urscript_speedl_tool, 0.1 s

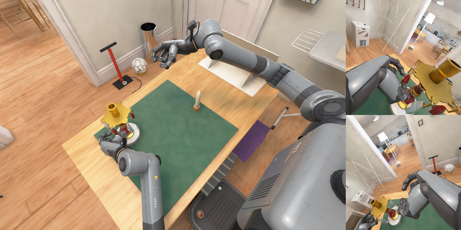R -73 426 501, -63 50 -59, -61 16 78, 10, tips 17 27 108, 26 65 109, 6 43 75, -13 40 66. L -262 613 303, -7 50 86, 97 -16 17, 11, tips 17 -27 108, 26 -65 109, 6 -44 74, -13 -40 67. Camera 762, -3 84 54, 100 3 0

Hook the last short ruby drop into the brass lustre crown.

speedl(in_tool([0.000, 0.000, 0.000, 0.00, 0.00, 0.00]), a=5) # right
rq_move(227) # right
set_thumb([0.000, 0.000, 0.000]) # right
set_index([0.000, 0.000, 0.000]) # right
set_middle([0.000, 0.000, 0.000]) # right
set_ring([0.000, 0.000, 0.000]) # right
speedl(in_tool([-0.003, -0.004, -0.005, 0.00, 0.00, 0.00]), a=5) # left
rq_move(247) # left
set_thumb([0.000, -0.010, 0.000]) # left
set_index([-0.005, 0.015, 0.000]) # left
set_middle([0.000, 0.000, 0.000]) # left
set_ring([0.000, 0.000, 0.000]) # left
